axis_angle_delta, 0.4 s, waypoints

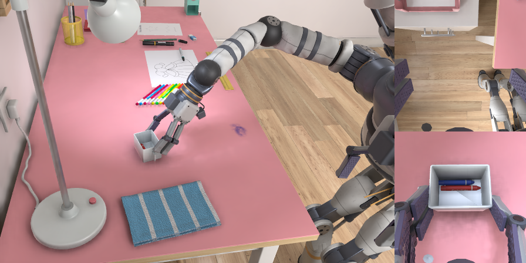R 675 -134 790, 59 16 -79, 27 -96 0, 74. L 403 323 1007, 17 0 -98, 0 -100 0, 120. Camera 753 612 1413, -20 -76 -62, -98 19 8

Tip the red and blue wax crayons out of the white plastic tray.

right position: -0.4 0.1 0.9; rotation: -0.09 0.39 0.92 3.6; gripper: 6.6
left position: 0.0 0.0 0.0
